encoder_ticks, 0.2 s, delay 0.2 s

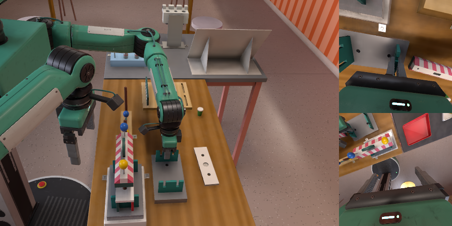R joints 132 62 -99 126 -58 101 -114, 391 -275 357, 0 0 -100, 0 -100 0, 110. L joints 87 15 -98 87 87 -81 -97, 590 -11 56, 0 1 -100, -17 99 1, 6. Torso joints 594. Base. Camera 604 -783 890, -2 77 -63, 99 8 7
3545,2758,921,3486,1389,3197,746,110,3032,2214,929,3037,3035,1128,942,6,594,0,0,2048

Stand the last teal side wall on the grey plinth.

3546,2758,922,3486,1391,3198,747,110,3033,2214,929,3040,3035,1127,944,21,593,0,0,2048
